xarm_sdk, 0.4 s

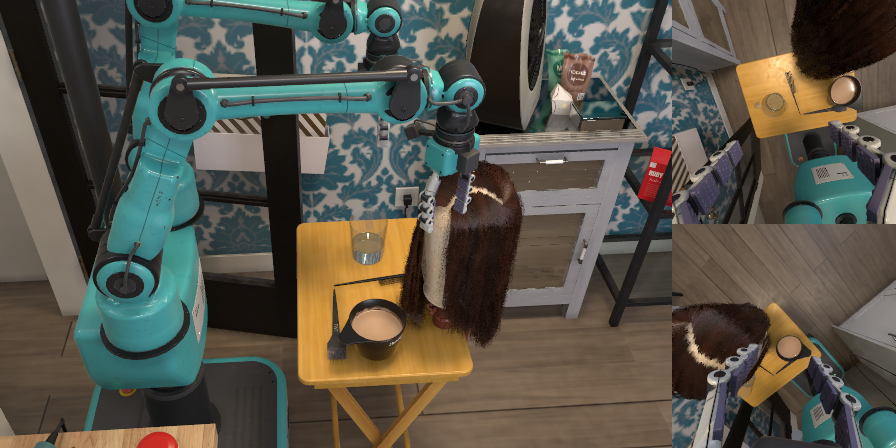R 602 -156 422, 0 -1 -100, -82 -57 1, 74. L 519 151 409, 0 0 -100, 0 -100 0, 116. Camera 347 -1097 1209, 5 76 -65, 100 -7 0
right.set_servo_cartesian([602.3, -155.6, 422.5, 179.7, -0.3, -55.0])
right.set_gripper_position(540)
left.set_servo_cartesian([519.3, 150.8, 408.9, -179.9, 0.1, 0.0])
left.set_gripper_position(850)

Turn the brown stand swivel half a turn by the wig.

right.set_servo_cartesian([619.1, -109.6, 446.2, 180.2, -0.2, -93.1])
left.set_servo_cartesian([519.4, 150.9, 408.9, -180.0, 0.0, 0.0])
